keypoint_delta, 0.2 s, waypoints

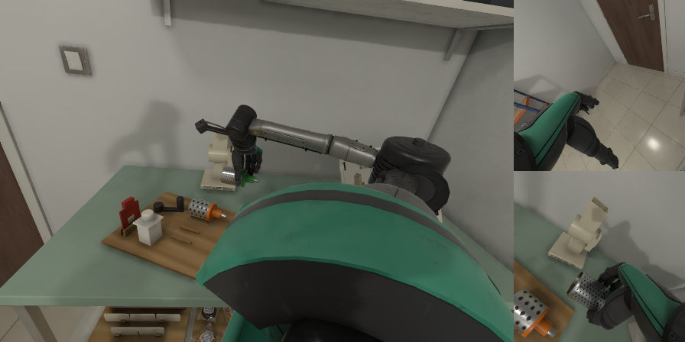R -13 342 614, 2 100 0, 17 0 99, 48, tips 15 15 124, 21 77 125, 4 77 125, -12 71 122, -28 72 109. L -428 -15 -172, 0 100 0, 95 0 -30, 96, tips 15 12 123, 21 -106 124, 4 -106 125, -13 -107 122, -28 -104 102. Base. Head -73 26. Camera 480, 5 46 89, 99 -11 0

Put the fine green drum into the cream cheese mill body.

R526495545505501517495500488t501521496i499487497m500492498l500500500 L500500500 B500500500
